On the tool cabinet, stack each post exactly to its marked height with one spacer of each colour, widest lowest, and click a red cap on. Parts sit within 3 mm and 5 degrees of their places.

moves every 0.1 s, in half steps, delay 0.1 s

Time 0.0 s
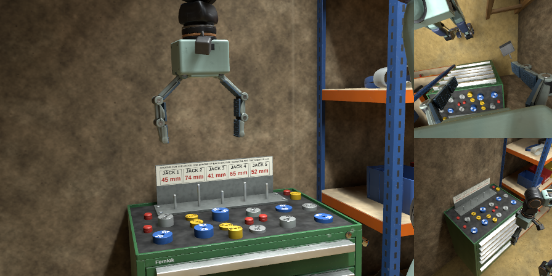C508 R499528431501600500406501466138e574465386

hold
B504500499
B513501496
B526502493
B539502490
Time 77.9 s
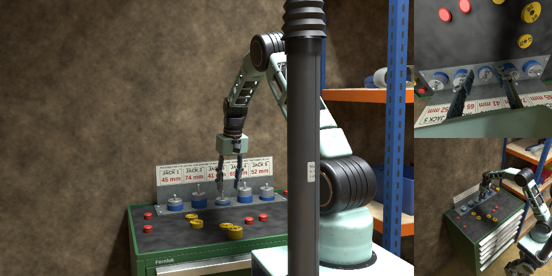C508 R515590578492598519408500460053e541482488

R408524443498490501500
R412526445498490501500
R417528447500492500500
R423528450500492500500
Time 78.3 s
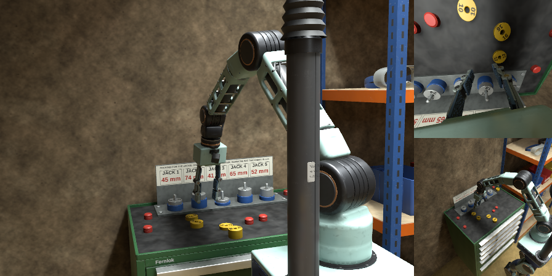C508 R495596566491598518411500454053e534483484

R447526465
R469526480
R487516493
hold
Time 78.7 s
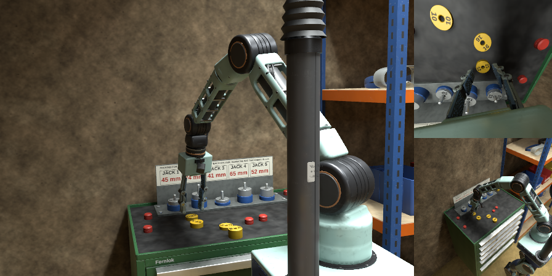C508 R487601561491598518412500452053e529484483

hold
hold
hold
R501514502
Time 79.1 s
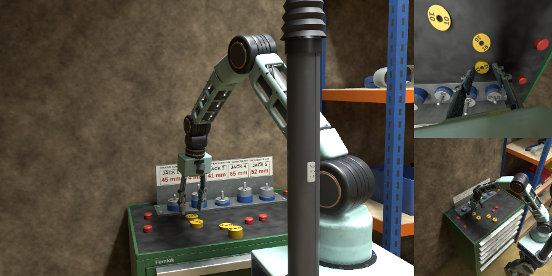C508 R487601561490598518412500452053e530484483

R503528501e488510507
R503530501
R500520500
R500510500
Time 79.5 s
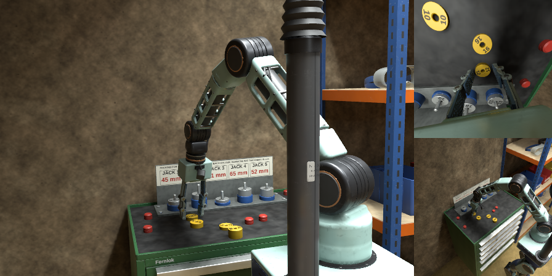C508 R487607561490598517412500452053e528486485

R500504500
hold
R500500500500500500476
hold
hold
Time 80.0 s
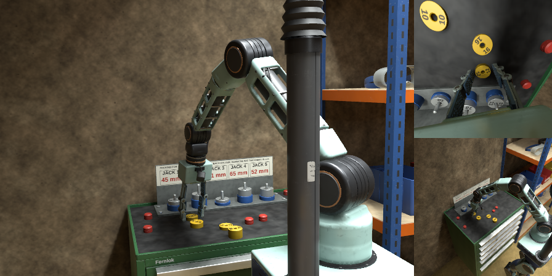C508 R487607561490598517412500452048e527487485

hold
hold
hold
hold
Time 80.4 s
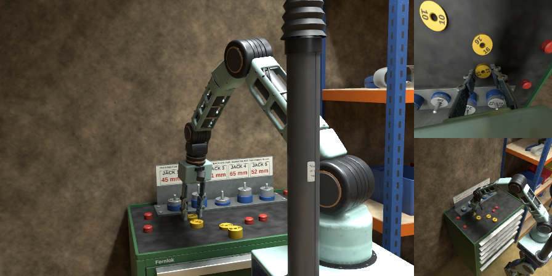C508 R487607561490598517412500452041e527487485

hold
R497478506
R491456516
R475438534500504500500
R462434552500508500500
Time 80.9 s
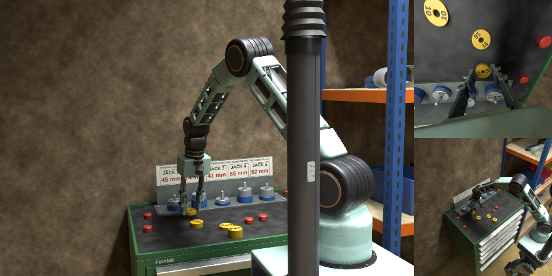C508 R485599565491598518412500453041e528486485

R452432562500508500500
R452440562500508500500
R457454559501508502500
R464476551501506502500
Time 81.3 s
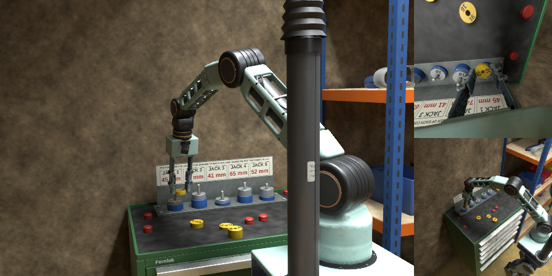C508 R474586579492598517409500459041e523495491

R477502533503504501500
R489516517
R496514505
hold
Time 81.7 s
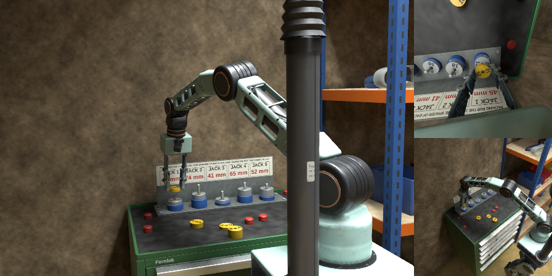C508 R472588583493598518408501460041e520500495

hold
hold
R501510502
R499520503
R499528503
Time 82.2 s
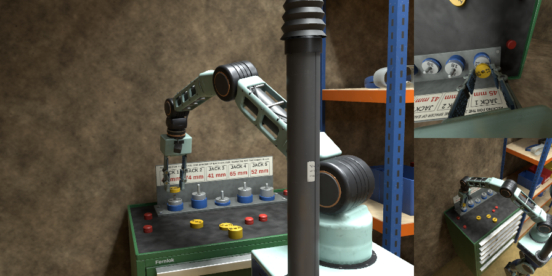C508 R472590583492598518408500460041e520501495

R500528500
R502526499
R500528500498500501513
R498514501
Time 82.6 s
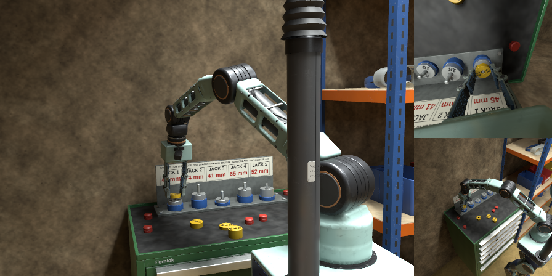C508 R472595583492598518408500460041e519502496

hold
hold
hold
hold
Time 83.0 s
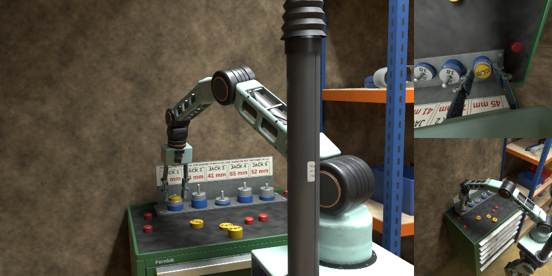C508 R472597583492598518408500460054e519503497

R511482487
R523468472
R543472445
R560490422500498500500
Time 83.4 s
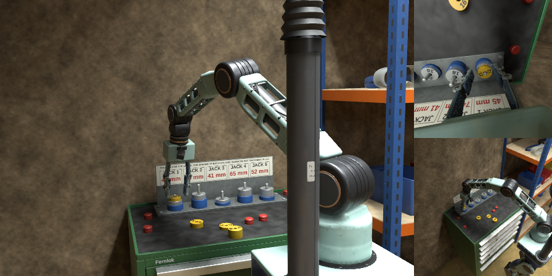C508 R478592574492598518408500460054e523494491

R569500413
R572502409499498498500
R572506409499498498500
R570508410499498498500
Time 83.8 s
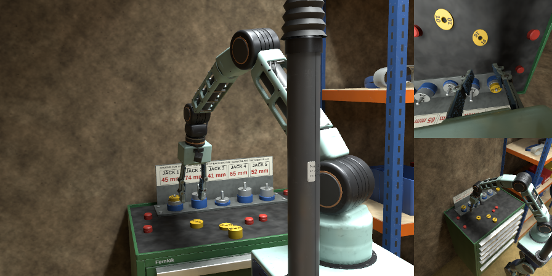C508 R491592558491598519409500458054e533479477

R572506409499498498500
R571506412
R571506412496498497500
R571506412496496497500
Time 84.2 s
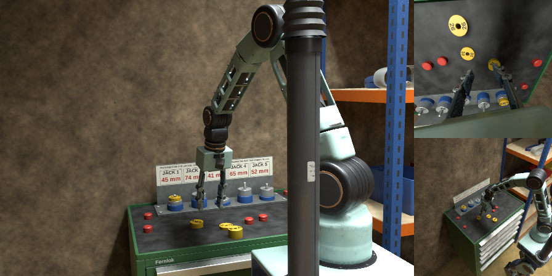C508 R506593538491598519410500457054e545469464

R567508414
R564512420
R546516441
R526520468
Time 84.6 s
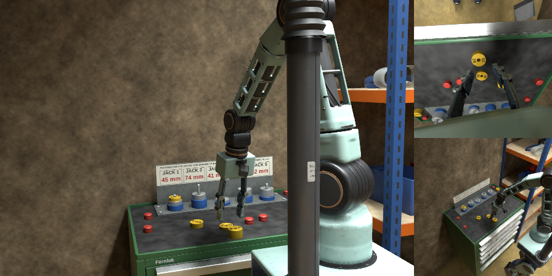C508 R519596522491598518410500456054e555465453

R510516485
hold
hold
hold
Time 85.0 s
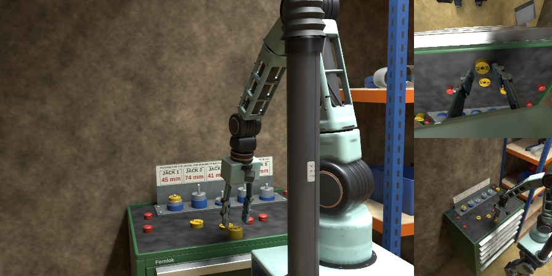C508 R521598520491598518410500456054e555465453

R499520503
R500538504
R502540504
R501530502
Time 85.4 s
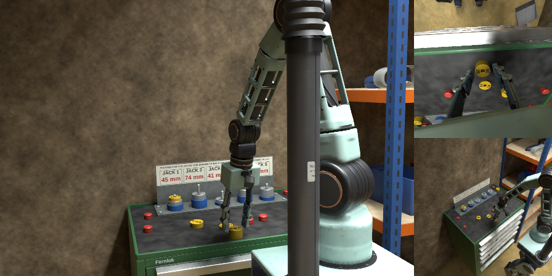C508 R520604520492598517410500456054e551467458

R502516499
hold
hold
R500500500500500500476
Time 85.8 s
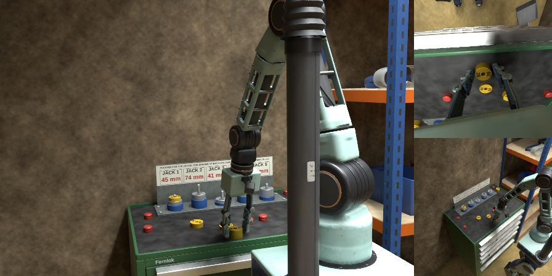C508 R521606520491598518410500456054e550467459

hold
hold
hold
hold
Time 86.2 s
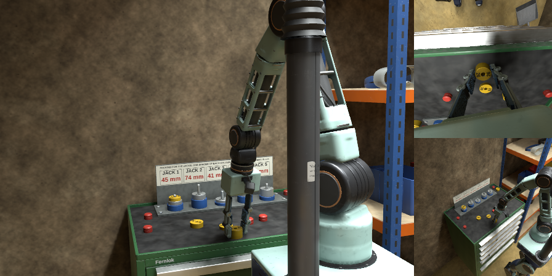C508 R521606520491598517410500456041e550467459

hold
hold
hold
R494478510
R487458527
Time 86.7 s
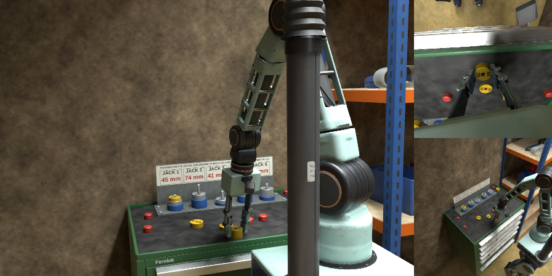C508 R520604521491598517410500456041e551467459

R476450556
R467452582501504502500
R461458596e466516534
R460462599503504501500e460522540
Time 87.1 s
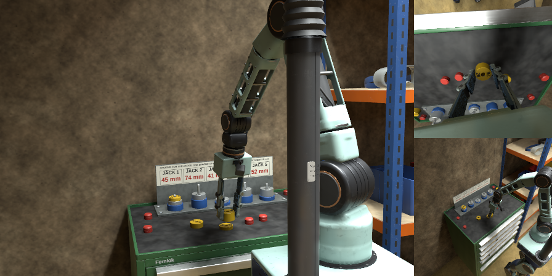C508 R513593540492598517409500458041e547469463

R460464594503506501500
R461464596503506501500
R461464596503506501500
R461464596503506501500
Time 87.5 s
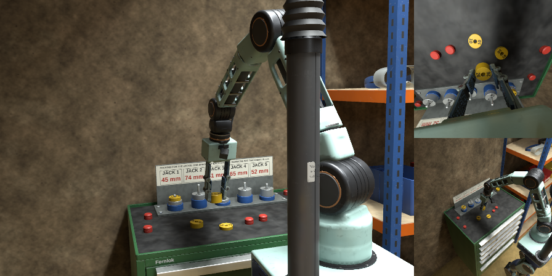C508 R504586560493598518408500462041e539475474

R460462599501506502500
R459464597501504502500
R461468596503504501500
R462474586
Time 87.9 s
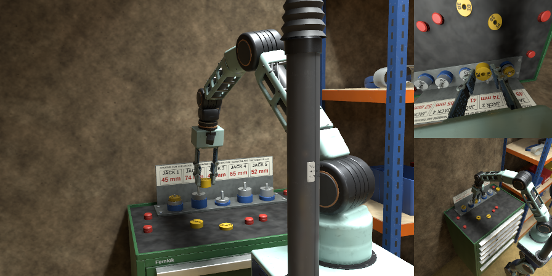C508 R497580578494598517406500465041e533485487

R473492564503502501500
R486508537
R493506517
hold
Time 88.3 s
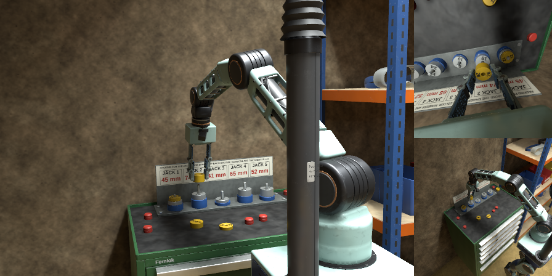C508 R493580588494598518406500466041e530493495

R499496498
hold
R500500500
R500510500
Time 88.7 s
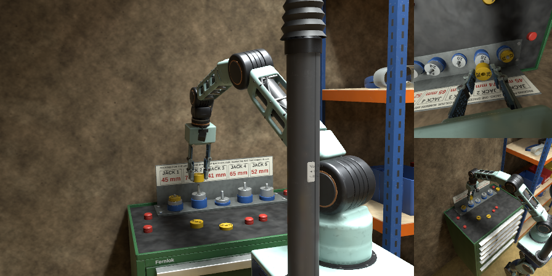C508 R493580588493598519406500466041e530493495

R499522498
R499534498
R499540498
R500540500
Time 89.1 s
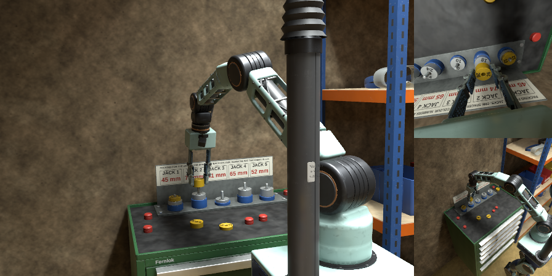C508 R493587588493598518406500465041e529495496

R500532500501500502513
R500518500
hold
hold
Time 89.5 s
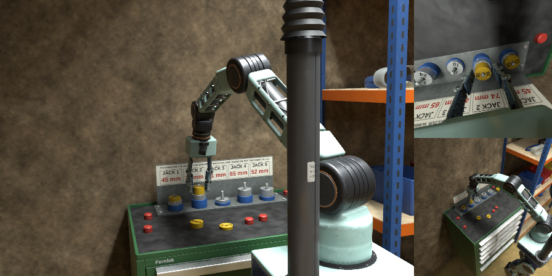C508 R493591588492598519406499465054e529495496

hold
hold
R500476500
R503450501499502498500
R520438503500506500500
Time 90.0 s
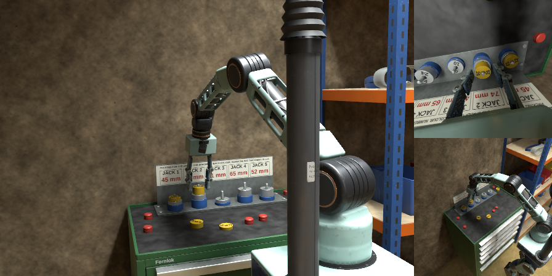C508 R493586588493598519406500466054e529494496

R541442509500512500500
R573458518500520500500
R592482523500528500500
R600498526500534500500
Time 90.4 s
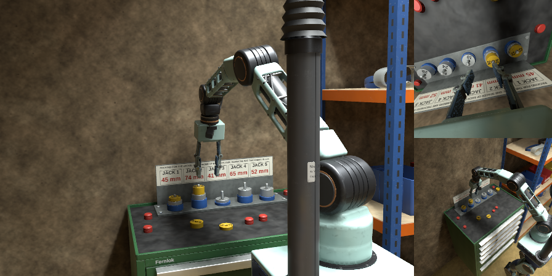C508 R510577592496598520401500483054e534490494

R597506525500536500500
R590510524500536500500
R589512522499536498500
R584512521499536498500e508510514
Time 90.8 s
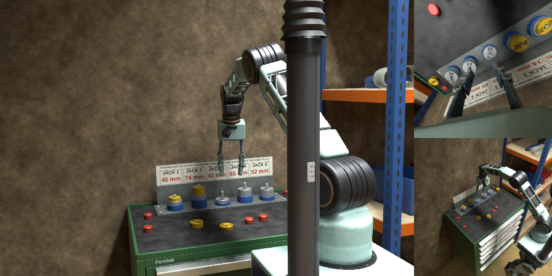C508 R528579596501598520400500507054e539490497

R583512519500536500500e507512517
R581512520500536500500
R584510521500536500500
R584510521500536500500
